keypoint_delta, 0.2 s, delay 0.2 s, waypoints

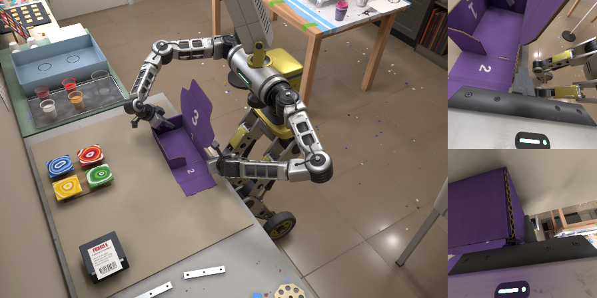R -231 1152 1243, 60 75 29, -44 0 90, 9. L -43 1139 1027, -37 58 73, 90 3 43, 0. Base. Camera 1196, 0 72 69, 100 0 0

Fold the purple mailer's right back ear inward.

R500501499497499509504499493 L473509510549485535445482485 B500500500
